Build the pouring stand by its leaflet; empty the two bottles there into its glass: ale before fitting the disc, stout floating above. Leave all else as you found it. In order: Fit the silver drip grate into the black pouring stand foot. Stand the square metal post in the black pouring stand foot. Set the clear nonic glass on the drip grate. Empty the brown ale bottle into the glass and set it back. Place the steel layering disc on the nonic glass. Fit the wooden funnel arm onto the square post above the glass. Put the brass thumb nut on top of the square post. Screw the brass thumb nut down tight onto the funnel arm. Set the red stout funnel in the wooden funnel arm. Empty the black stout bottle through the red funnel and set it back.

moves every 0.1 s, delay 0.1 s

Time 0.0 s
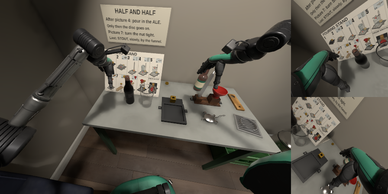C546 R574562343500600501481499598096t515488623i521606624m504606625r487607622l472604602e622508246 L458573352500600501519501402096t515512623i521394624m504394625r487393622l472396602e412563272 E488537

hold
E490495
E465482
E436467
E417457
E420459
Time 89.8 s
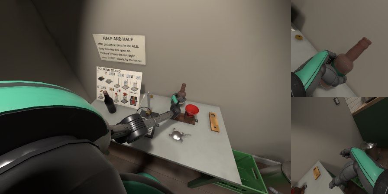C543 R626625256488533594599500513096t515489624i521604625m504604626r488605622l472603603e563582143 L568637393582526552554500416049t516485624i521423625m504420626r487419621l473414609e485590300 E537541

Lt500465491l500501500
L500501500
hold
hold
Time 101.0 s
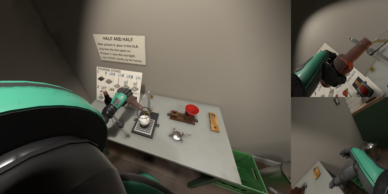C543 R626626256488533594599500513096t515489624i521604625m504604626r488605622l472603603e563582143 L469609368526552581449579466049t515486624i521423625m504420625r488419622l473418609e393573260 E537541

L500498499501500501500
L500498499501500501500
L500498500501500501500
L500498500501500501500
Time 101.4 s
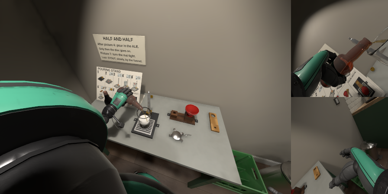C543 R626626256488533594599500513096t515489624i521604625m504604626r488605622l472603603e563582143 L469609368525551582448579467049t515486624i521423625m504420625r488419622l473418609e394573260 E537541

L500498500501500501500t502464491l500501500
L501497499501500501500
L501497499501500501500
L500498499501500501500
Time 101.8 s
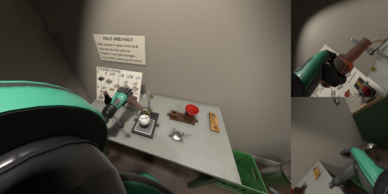C543 R626626256488533594599500513096t515489624i521604625m504604626r488605622l472603603e563582143 L469608368525551583447578468049t516486624i521423625m504421625r488420622l473419609e394573259 E537541

L500498499501500502500
L500498499501500502500
L501497500502500502500
L501496499502500502500
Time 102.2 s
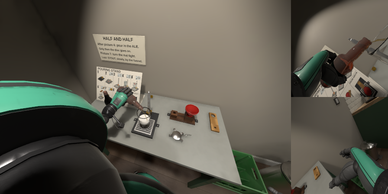C543 R626626256488533594599500513096t515489624i521604625m504604626r488605622l472603603e563582143 L469607367524550583445578469049t516486624i521423625m504421625r488420622l473419609e394573259 E537541

L501496499502500503500
L500495499503500503500
L501495499503500503500
L501494499503500504500
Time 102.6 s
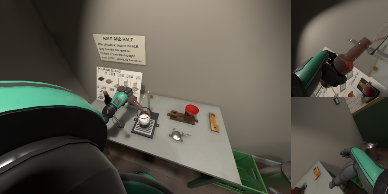C543 R626626256488533594599500513096t515489624i521604625m504604626r488605622l472603603e563582143 L470606367522548585442577472049t516486624i521423625m504421625r488420622l473419609e394574258 E537541

L501494499503500504500
L501494499504500503500
L502495498504500503500
L502495498503500504500
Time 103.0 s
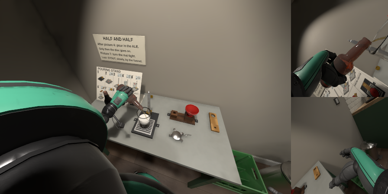C543 R626626256488533594599500513096t515489624i521604625m504604626r488605622l472603603e563582143 L470604367519545587439575475049t516486624i521423625m504421625r488420622l473419609e395574257 E537541

L501494498503500504500
L501494498503500503500
L502495498503500503500
L502495498503500504500
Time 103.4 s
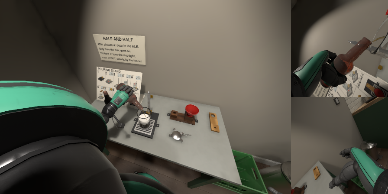C543 R626626256488533594599500513096t515489624i521604625m504604626r488605622l472603603e563582143 L470602366517542589435573479049t516486624i521423625m504421625r488420622l473419609e395575256 E537541

L502494498504500504500
L502494498504500504500e498498501
L502495498503500503500e498498501
L502495499503501503500
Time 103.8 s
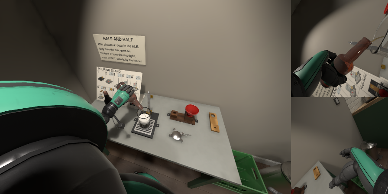C543 R626626256488533594599500513096t515489624i521604625m504604626r488605622l472603603e563582143 L471600366515537592431570482049t516486624i521423625m504421625r488420622l473419609e395575255 E537541

L501495499502500503500
L501497499502500503500
L501497498
L501498499501500501500t499464491l500501500
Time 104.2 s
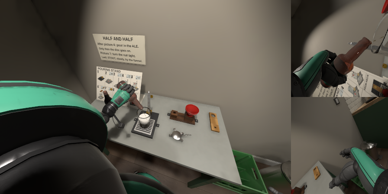C544 R626625256488533594599500513096t515489624i521604625m504604626r488605622l472603603e563582143 L472598365514535593428568485049t516486624i521423625m504421625r488420622l473419609e395575254 E537541

L501498499501500501500
hold
L500498499501500501500
hold
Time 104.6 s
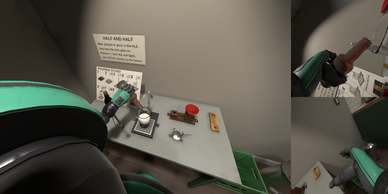C544 R626626256488533594599500513096t515489624i521604625m504604626r488605622l472603603e563582143 L472597365513534593427567486049t516486624i521423625m504421625r488420622l473419609e395575254 E537541

L500498500
L501498500501500501500
L501498499
hold
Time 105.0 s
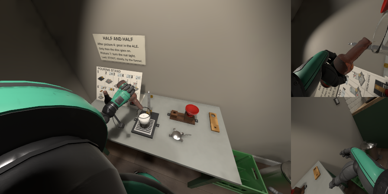C544 R626625256488533594599500513096t515489624i521604625m504604626r488605622l472603603e563582143 L472597365513533594427567487049t516486624i521423625m504421625r488420622l473419609e396575254 E537541

L500499499
L500498500501500501500
hold
L501498500
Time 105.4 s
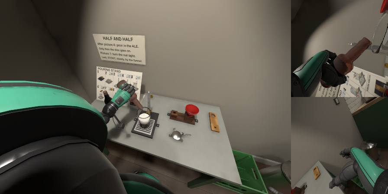C544 R626625256488533594599500513096t515489624i521604625m504604626r488605622l472603603e563582143 L472596365512532594426566487049t516486624i521423625m504421625r488420622l473419609e396575253 E537541

hold
hold
hold
hold
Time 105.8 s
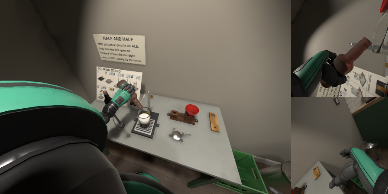C544 R626626256488533594599500513096t515489624i521604625m504604626r488605622l472603603e563582143 L472596365512532594426566487049t516486624i521423625m504421625r488420622l473419609e396576253 E537541

hold
hold
L500499499
hold
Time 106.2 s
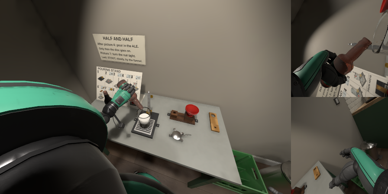C544 R626625256488533594599500513096t515489624i521604625m504604626r488605622l472603603e563582143 L472596365512532594426566487049t516486624i521423625m504421625r488420622l473419609e396576253 E537541

hold
hold
hold
hold
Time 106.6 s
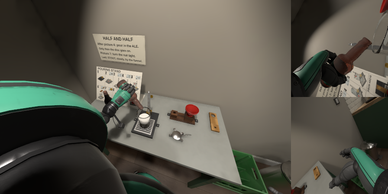C544 R626626256488533594599500513096t515489624i521604625m504604626r488605622l472603603e563582143 L472596365512532594426566487049t516486624i521423625m504421625r488420622l473419609e396576253 E537541

hold
hold
hold
hold
